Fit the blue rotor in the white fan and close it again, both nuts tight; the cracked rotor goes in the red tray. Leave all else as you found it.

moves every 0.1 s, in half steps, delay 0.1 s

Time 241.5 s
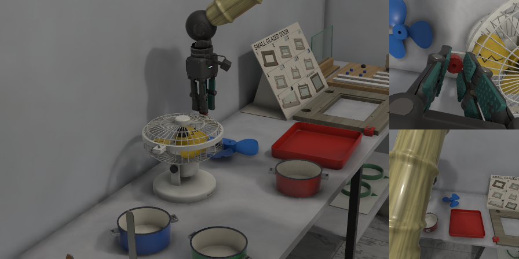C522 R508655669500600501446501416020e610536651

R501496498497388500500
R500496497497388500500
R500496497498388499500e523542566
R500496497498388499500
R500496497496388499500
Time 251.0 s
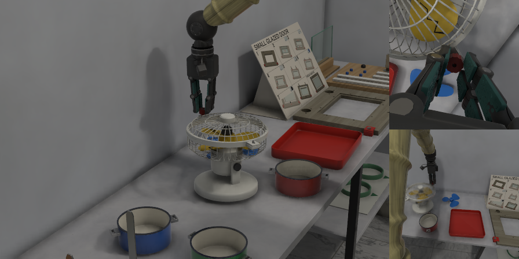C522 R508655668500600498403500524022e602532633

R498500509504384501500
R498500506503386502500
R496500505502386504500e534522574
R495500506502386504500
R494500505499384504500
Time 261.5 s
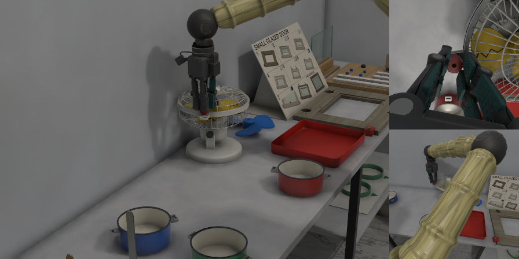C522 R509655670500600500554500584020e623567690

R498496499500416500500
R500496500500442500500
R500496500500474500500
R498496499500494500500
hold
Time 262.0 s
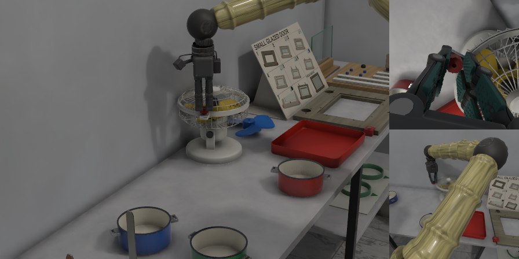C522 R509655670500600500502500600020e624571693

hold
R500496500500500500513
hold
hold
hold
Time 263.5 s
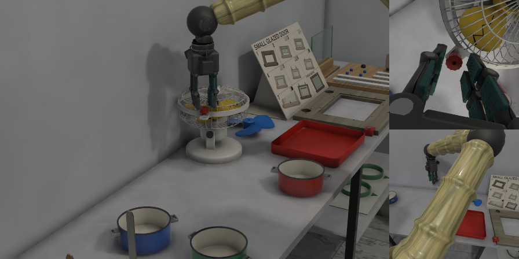C522 R509652670500600500599500515033e622560685

R501500498501608498500e490464467
R501498498502610501500
R501498498502610501500
R501498498502608501500e486462456
R498500499500610500500
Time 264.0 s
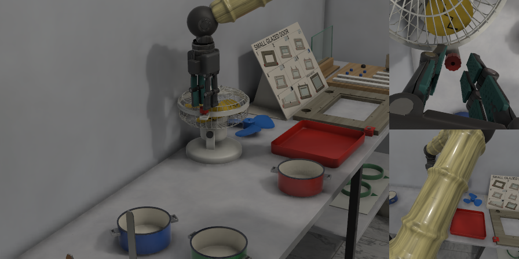C522 R509652670500600500555500416033e619547673

R500500500500612500500
R500498500503610500500e481462442
R500498497503610500500
R501500498500610500500
R501498498500610500500
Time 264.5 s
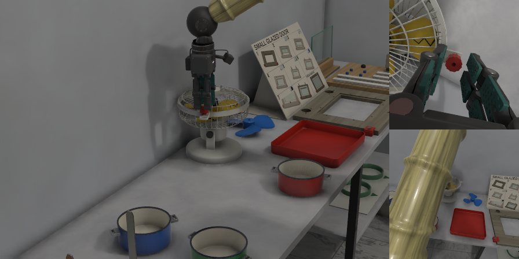C522 R509652670500600500454500411033e614537657

R501500498502610501500e474472432
R501500498503610500500
R501498498500608500500
R500498500500610500500e470484428
R500500500503608500500
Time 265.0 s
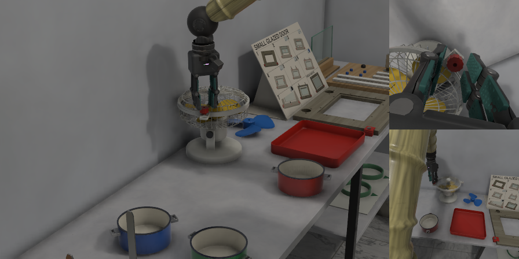C522 R509652669500600500401500486033e607532641

R500500500503608500500e465494425
R500500497500610500500
R501500498500610500500
R503500500503610500500
R501500498503610500500e464510426
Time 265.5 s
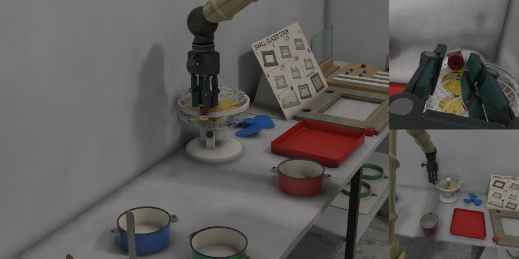C522 R509652670500600500439500579033e598530621

R500502497503610500500
R500506500500608500500
R500508500500604500500
R500506500503590500500
R501504498503566500500e478518463
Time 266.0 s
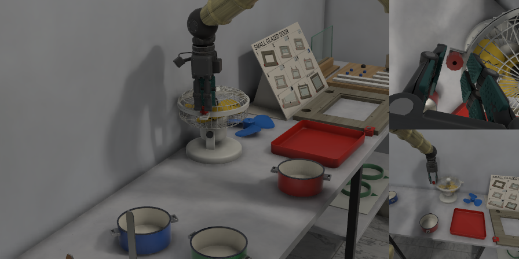C522 R509653670500600500535500594033e588535602

R501502498500534500500
R502500501500510500479
hold
hold
hold
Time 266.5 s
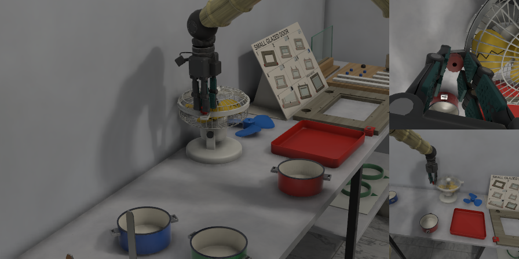C522 R509654669500600500555500583023e585538596

R502500501
hold
hold
R502500501500468500500
R502500504500434500500
R502500504500410500500
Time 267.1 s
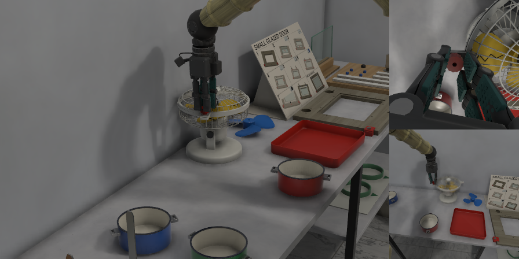C522 R509654669500600500540500592022e586537598

R500500503498392499500
R500500503498386499500
R500500503497384500500e542482586
R499498502497384500500
R499498502496386499500
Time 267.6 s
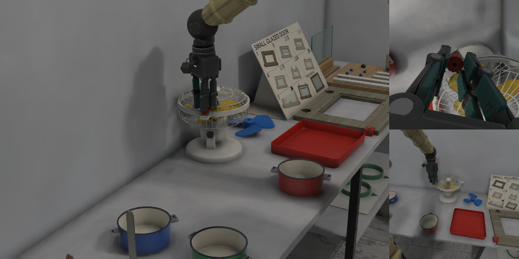C522 R509654670500600501434499575022e597531619

R499498502496384499500e540500592
R497498500496386499500
R497498500497386498500
R497498500498386499500e533518584
R497498500498386499500
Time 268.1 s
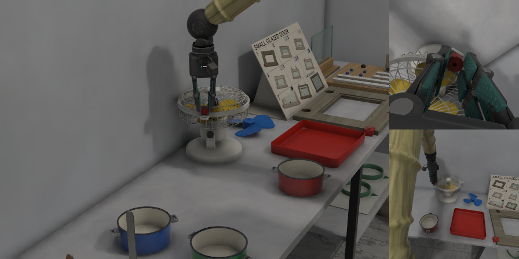C522 R509654670500600501401500485022e605532637

R497498500498386499500
R498498499498386499500e530530576
R498498499498386499500
R500496500498384499500
R500496500498386499500
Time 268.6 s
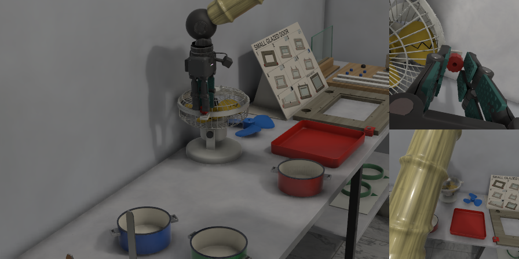C522 R508654670500600501479501402022e614541662

R501498498498386499500e523540566
R501498498498384499500
R501498498498386499500
R501498498498386499500e516544551
R501498498498388499500
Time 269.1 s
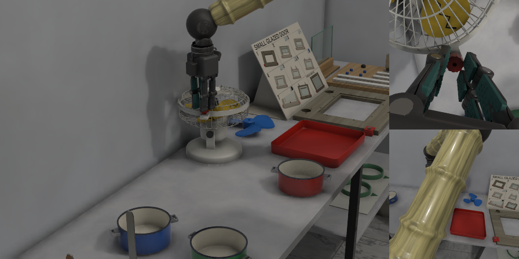C522 R508654669500600501577501436022e619551677

R500496500498390499500
R500496497500390497500e507542536
R498496499500390497500
R500496500500392497500
R501496498500394497500
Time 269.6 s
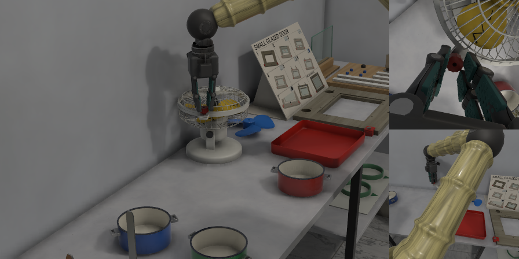C522 R508654669500600500597500525022e622560685

R501496498500396497500e503534525
R500494500500396497500
R500494500498396499500
R501496498500398500500e502528517
R500496497500418500500
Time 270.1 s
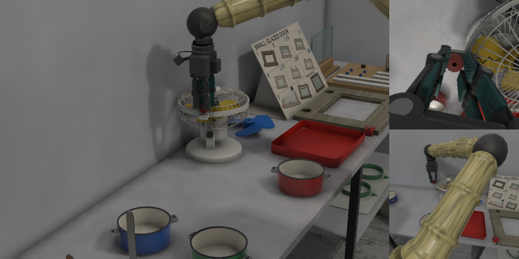C522 R509653670500600500532500595022e623569692

R500486500500454500500
R500480497
hold
R501498496501500498500
hold
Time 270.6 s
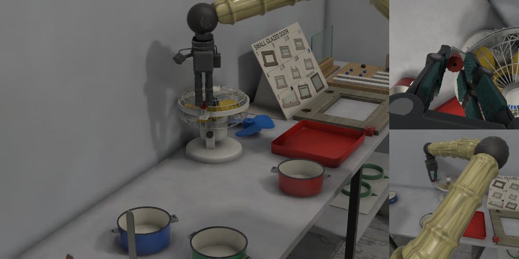C522 R509651669500600500502500600022e624571693

R500500500
R501492498
R500480497
R507466498500502500500
R524452496500504500500e528486506
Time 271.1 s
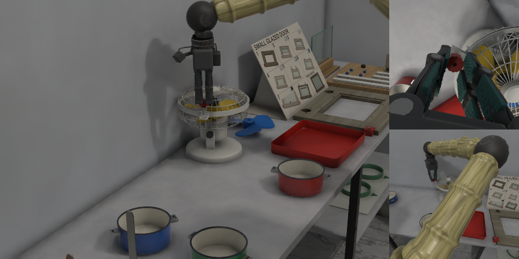C522 R509648669501600500502500600022e624570693

R551456494500508500500
R579478490500514500500
R593506488500518500500
R593528488500518500500e575510533
R587546489498518499500e567522534
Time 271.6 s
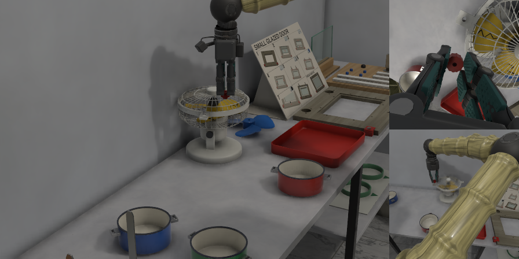C522 R527643667499600501514499599022e639566697

R580560491498518499500e558524530
R573572491500520497500e549526525
R566576493500520497500e540530523
R556580493500518500500e532528520
R548588494500518500500e521532519
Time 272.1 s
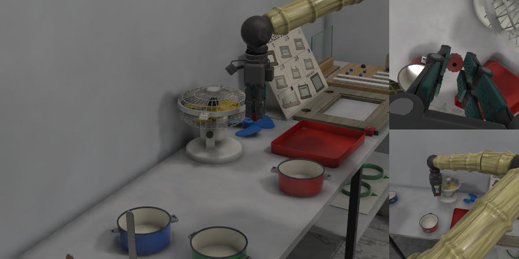C522 R547662665500600500532499595022e655573705

R536594495500520500500e508534516
R524596496500518500500e496530512
R518594496500516500500e485530509
R511586496500510500500
R504572498499504502500
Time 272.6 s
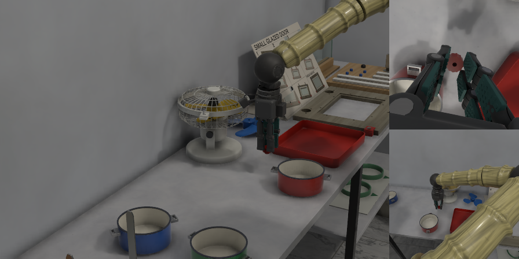C522 R556690664501600501547499588022e654582709

R500548500
R501530498
R500522497
R500516497
hold
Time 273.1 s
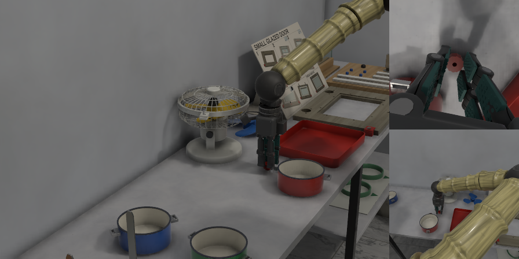C522 R556699664500600500547500588022e651585710

hold
hold
hold
R498502499
R500506500
hold
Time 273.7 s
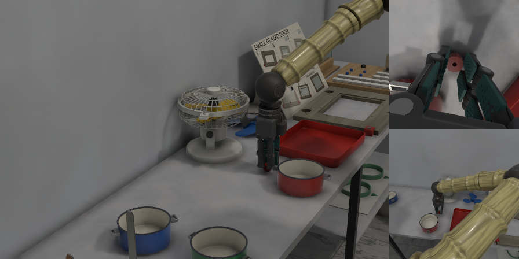C522 R555700664500600500547500588022e651585710

hold
R500500500500500500521
hold
R500500497
R500500497
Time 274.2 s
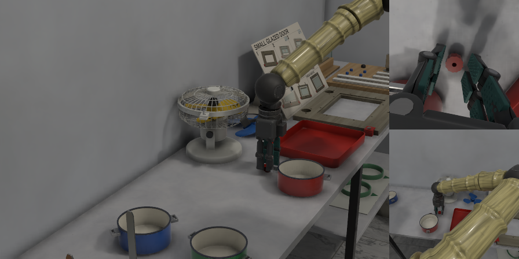C522 R556700664500600500547500588044e651585710

R500498497e502504501
R500486500e504504501
R500470500e513490500
R500444500503504500500e520478498
R497424500506508502510e522472494
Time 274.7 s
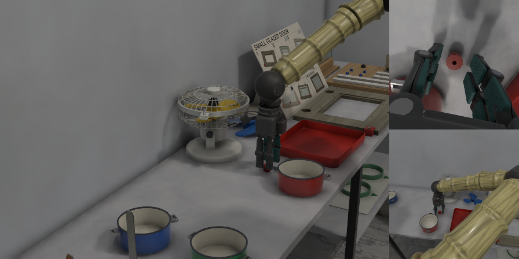C522 R555697664500600500547500588044e652585710

R491408505509514505500e523462490
R489400511514518505500e519454485
R483400515515522507500e515450481
R479402517517524508500e510450480
R474404523517524508500e506452479
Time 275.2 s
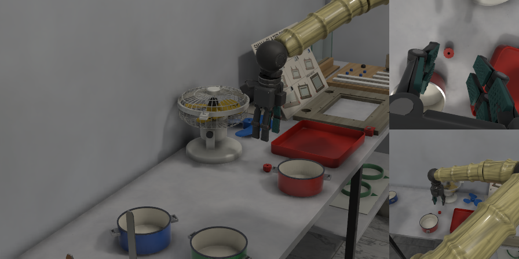C522 R553673667496599510560495580054e658574707

R468406531515522509500e503454477
R462410536516522512500e498456476
R458416538516522512500e491460475
R451422543516522512500e484462475
R446430550514522511500e478466476
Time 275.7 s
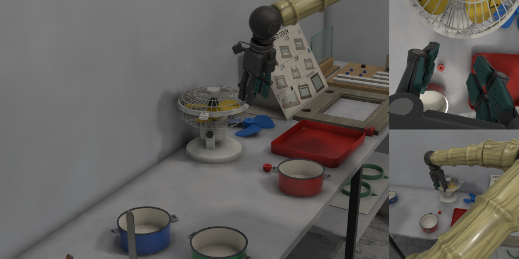C522 R544647676490596525576491564054e659562701

R443438554515522514500e474472478
R438444561515522517500e470476477
R433458564513520515500e462482478
R430474567513520515500e455490480
R435500561512516514500e454502487
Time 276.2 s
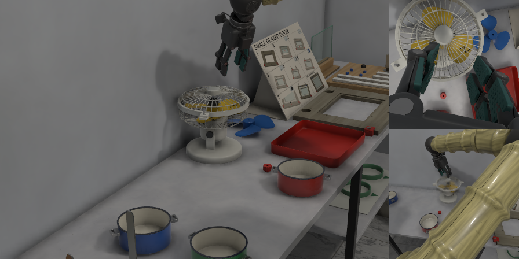C522 R528631691485591540589495545054e651555694

R447522552509512512500e458510493
R467532533507506508500e468512498
R486530512505502504500e483512502
R496518502e493508502
hold
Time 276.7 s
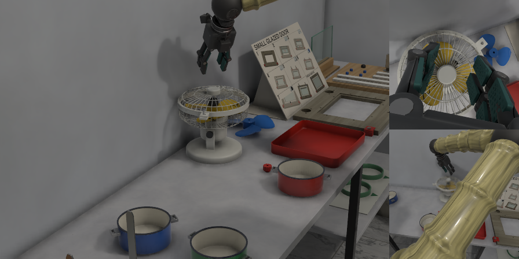C522 R516635703483586547593499536054e641557692

R501500498
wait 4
R501498498
hold
hold
hold
R500510500
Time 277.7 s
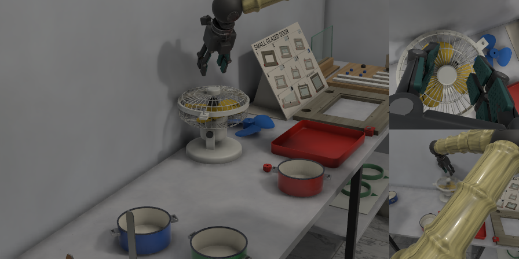C522 R516636703482586548593500536054e642557693

R500524500
R500540500
R500550497
R500546497e489518507
R500534497e494516508
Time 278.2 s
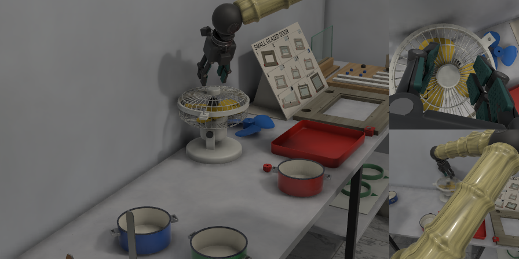C522 R516646703482586548593499536054e640559693

R501524498
R501514498
R500506497
hold
R500498500
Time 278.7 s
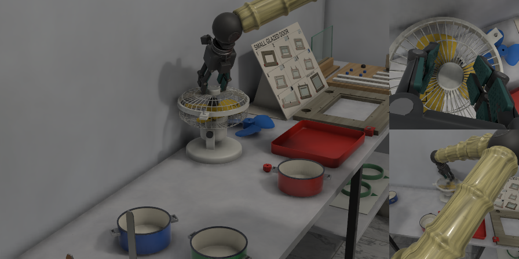C522 R516651703482586548593499536054e638561694

R500498500500500500476
hold
hold
hold
hold
R503490500
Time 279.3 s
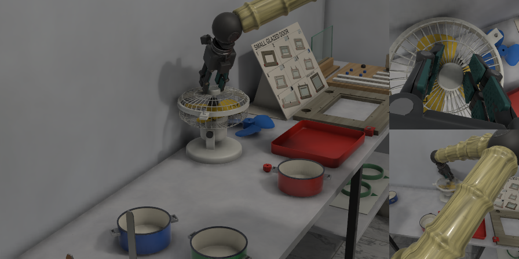C522 R516650703482586548593499536040e638561694

R503480500
R503464500
R503454500e510488497
R501460498
R500472500
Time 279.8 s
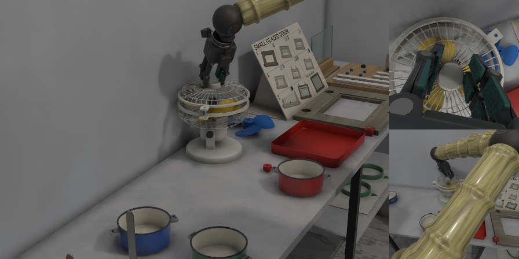C522 R516643703482586548593500536040e640559694

R497486498
hold
hold
hold
R501484496
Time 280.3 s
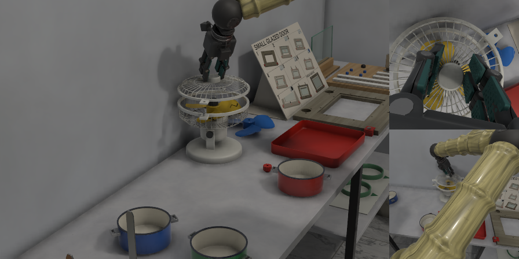C522 R516640703482586548593499536040e640558693

R503468487498498499500
R508452461497490498500
R514446433496482495500e521482493
R518454408495472491500e521486496
R518472398490466490500e518490499
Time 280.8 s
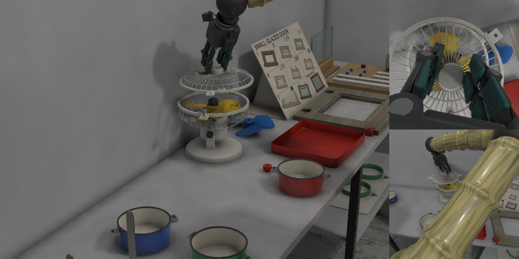C522 R518630693480588544589498545040e644554692

R519486393490462490500e519494502
R522496393492458491500e515500504
R521504392491458493500e511504506
R521510392489458494500e505506506
R522516390491458495500e502508507
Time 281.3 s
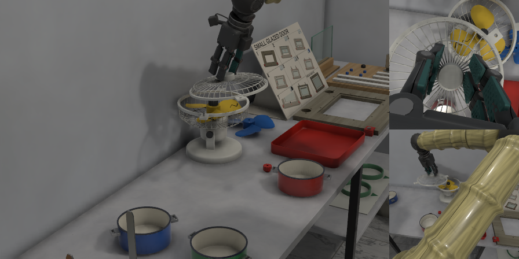C522 R523628663473592528566496575040e648553692

R522522390492456497500e497510508
R519528393494456498500e492512507
R520534396494456501500e488514506
R520542396493456502500e484518508
R520548399493456502500e478520506
